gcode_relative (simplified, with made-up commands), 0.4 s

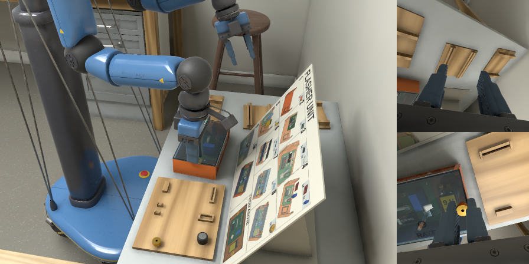R 408 -343 67, -1 0 -100, -14 -99 0, 16. L 489 18 154, 39 -19 -90, 89 32 32, 46. Base. Camera 542 -1037 695, -14 77 -62, 98 18 0

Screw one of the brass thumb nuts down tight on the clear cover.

T1 G91 G1 X-0.4 Y-0.5 Z0.0 A0.0 B0.0 C-0.3 S26.7
